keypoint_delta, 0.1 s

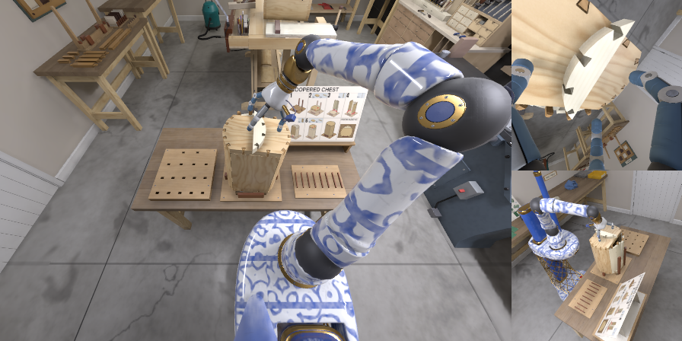R 7 423 475, -51 86 -1, -86 -51 1, 122, tips 0 -92 138, 50 29 146, -50 29 147. Base. Head 0 58. Camera 860, 0 85 53, 100 0 0

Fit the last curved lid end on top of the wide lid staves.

R443481498581483502565572502t500519507i500500500m500501500 B500500500
